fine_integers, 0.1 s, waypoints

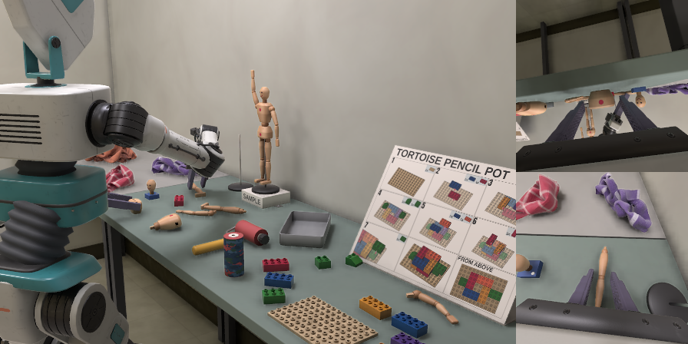R 698 -111 28, 41 40 -82, 70 -71 1, 40. L 412 -13 33, 71 -63 -30, 67 75 0, 83. Base. Camera -1119 -974 576, 92 31 -24, 32 -95 -1
69792,-11141,2758,-25878,-10676,-8213,3969,41169,-1292,3342,6784,17867,-4988,8255,0,0,0

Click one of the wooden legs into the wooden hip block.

70003,-10898,1923,-25761,-10711,-8187,423,41953,-2043,2751,6796,17872,-4985,4255,-11,13,2
